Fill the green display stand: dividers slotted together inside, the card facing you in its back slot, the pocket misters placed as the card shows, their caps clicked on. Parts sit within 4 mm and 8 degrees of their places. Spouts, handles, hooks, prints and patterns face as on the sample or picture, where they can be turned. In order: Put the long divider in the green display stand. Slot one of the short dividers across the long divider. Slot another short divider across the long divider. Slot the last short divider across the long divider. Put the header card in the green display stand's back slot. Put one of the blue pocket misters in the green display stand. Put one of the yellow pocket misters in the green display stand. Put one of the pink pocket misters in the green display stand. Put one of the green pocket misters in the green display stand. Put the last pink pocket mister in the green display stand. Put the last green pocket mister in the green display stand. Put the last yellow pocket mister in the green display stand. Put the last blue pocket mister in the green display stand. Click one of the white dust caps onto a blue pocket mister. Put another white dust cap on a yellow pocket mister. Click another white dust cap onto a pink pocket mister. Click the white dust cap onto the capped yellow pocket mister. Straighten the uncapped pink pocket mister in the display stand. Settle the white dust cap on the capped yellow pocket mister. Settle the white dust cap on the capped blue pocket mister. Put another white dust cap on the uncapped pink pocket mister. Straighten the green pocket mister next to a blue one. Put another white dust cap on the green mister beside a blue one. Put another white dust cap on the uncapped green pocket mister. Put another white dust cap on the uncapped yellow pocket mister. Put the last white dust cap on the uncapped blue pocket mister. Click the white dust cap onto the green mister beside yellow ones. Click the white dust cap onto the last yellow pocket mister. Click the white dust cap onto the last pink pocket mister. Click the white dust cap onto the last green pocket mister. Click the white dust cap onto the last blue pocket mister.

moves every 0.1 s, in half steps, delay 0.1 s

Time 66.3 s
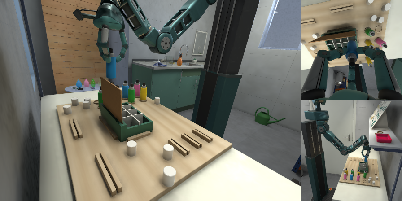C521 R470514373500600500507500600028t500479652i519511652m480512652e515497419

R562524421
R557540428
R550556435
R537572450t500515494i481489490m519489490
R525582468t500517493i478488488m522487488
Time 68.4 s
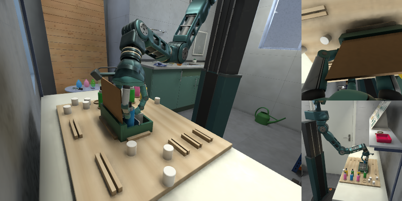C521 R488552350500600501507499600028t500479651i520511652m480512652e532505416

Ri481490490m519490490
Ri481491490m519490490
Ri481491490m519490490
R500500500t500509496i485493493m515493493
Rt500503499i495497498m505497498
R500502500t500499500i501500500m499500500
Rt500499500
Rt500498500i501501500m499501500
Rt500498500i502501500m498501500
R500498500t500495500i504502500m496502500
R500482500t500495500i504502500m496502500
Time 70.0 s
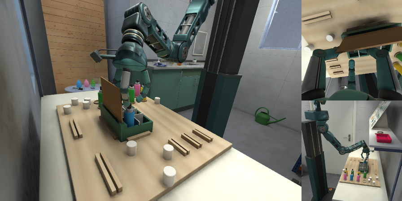C521 R488538350497600500512501599043t500470652i526515652m474515652e531505415

R489424532497518507500
R484450549497518507500
R477484569497520507500
R469510584495522507500
R466522592495524509500
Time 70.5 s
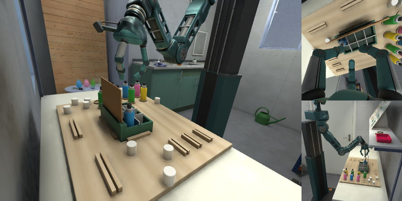C521 R483524363490599496530506595043t500470652i526515652m474515652e531506419

R466524594493524509500
R466524594493524509500
R465526595493524509500
R465526597493522509500
R466526594493520507500
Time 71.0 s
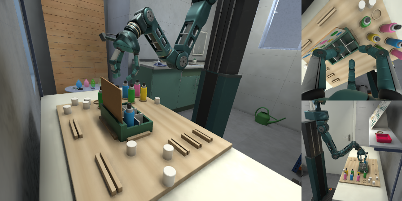C521 R473531392480598492551517584043t500470652i526515652m474515652e539516439

R468530590493520507500
R470538580495516507500
R480542552497512505500
R492540524498508502500
R499526506
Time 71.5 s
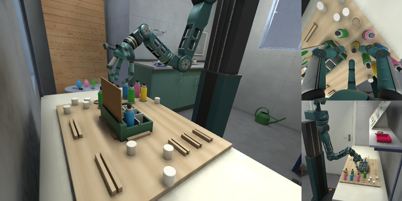C521 R466540409475596490561524576043t500470652i526515652m474515652e546519448

hold
hold
R500500500
R500502500
R500514500
R500526500
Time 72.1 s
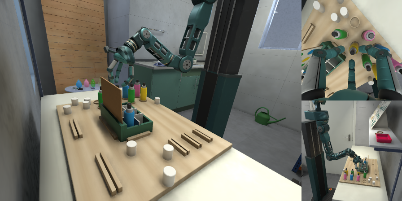C521 R466543410474596491561524575043t500470652i526515652m474515652e548520449

R500540500
R500548500
R500542500
R500530500
R500516500
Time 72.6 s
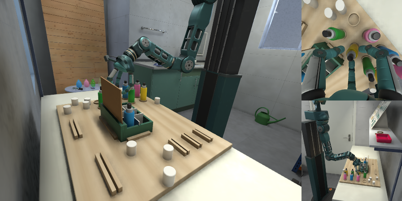C521 R466553410474596491561523575043t500470652i526515652m474515652e551520450

hold
hold
hold
R500500500t500504500i496498500m504498500
R500502500
hold
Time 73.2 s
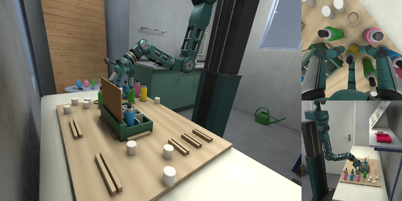C521 R466555410474596491561524575037t500473652i523513652m477513652e552520450

Rt500504500i496498500m504498500
Ri496498500m504498500
R500498500t500504500i496498500m501500500
R500484500t500503499i495497498m505497498
R500468500t500511495i485491492m515491492
R501458494500496500500t500514493i481489489m520489489
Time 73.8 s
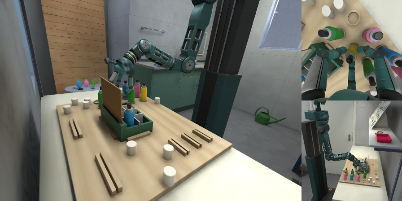C521 R466553410474596491561524575031t500476652i520512653m479512652e551520450

R504454485500490498500t500513494i482490490m519489490
R512454464502484498500
R519454440504476497500
R524462423503470495500m518490491
R525470415501466496500
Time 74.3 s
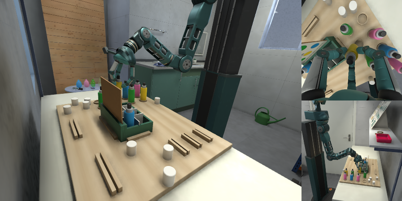C521 R470540400477597489550522584029t500478651i519511652m480512652e544518444

R526480411502464498500
R528484408502462498500t500513495i481490490m519489490
R528486410501462496500
R528490410499464496500t500515493i479488488m522488488
R527500415498470498500t500517492i476487486m524486486
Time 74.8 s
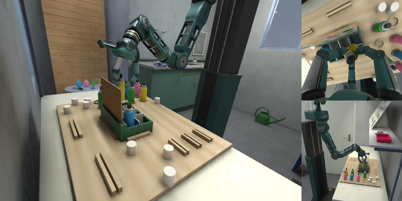C521 R476536377484598485522519596029t500477651i519511652m480511652e537515436

R524510423498474500500t500515493i479488488m522488488
R516520447500482500500t500517492i476487486m524486486
R508524474498490498500t500518491i475486485m525486485
R503516493498496498500t500515493i478488488m522487488
Rt500511495i482491491m518490491
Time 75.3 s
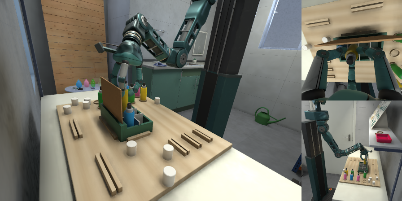C521 R482540360489598481501519598028t500478651i519511652m480511651e534512428

Ri482491491
R500500500i482491491
R500504500t500512495i482491491
R502518500500500502500
R502534500499500504500
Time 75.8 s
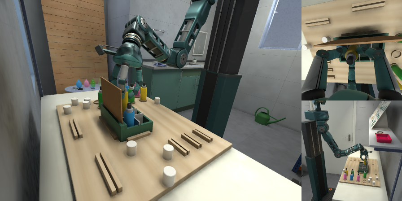C521 R482540360489598481501519598029t500477651i519511652m480511652e535512429

R502548500
R500554500
R500542500
R500526500500500500500
R500512500
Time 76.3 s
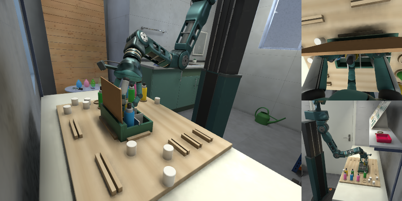C521 R482552360487597481501520598029t500478651i519511652m480511652e538514431

hold
hold
Rt500506498i491495496m509495496
R500502500t500499500i499500500m501500500
Ri501500500m499500500
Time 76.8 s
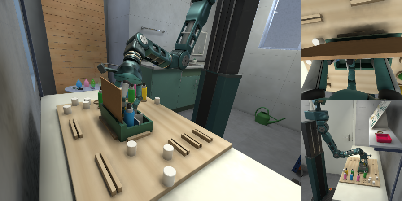C521 R482553360487597480501520598030t500477652i520512652m480512652e538514431

Rt500499500i501501500m499501500
Rt500498500i501501500m498501500
R500500500t500498500i502501500m498501500
R500482500t500497500i502501500m498501500
R498462502t500499500i503502500m498501500
R496444511500504500500t500498500m498501500
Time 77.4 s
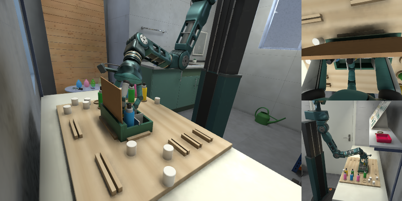C521 R482551360487597481501520598037t500473652i523513652m477513652e537514431

R490436524500508500500i502501500m498501500
R479450548500510500500t500498500
R469472572500512500500
R465490587498512500500t500499501
R464498591498514500500
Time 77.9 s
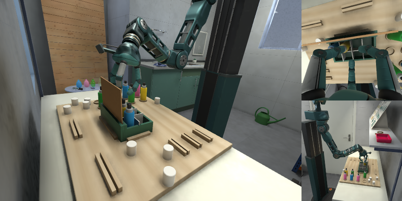C521 R477539372485597481509520597042t500471652i525514652m475515652e536515436

R462500591500516502500i501500500
R464500591500516502500
R464498591498516502500
R464500591498516500500
R462500593500516500500
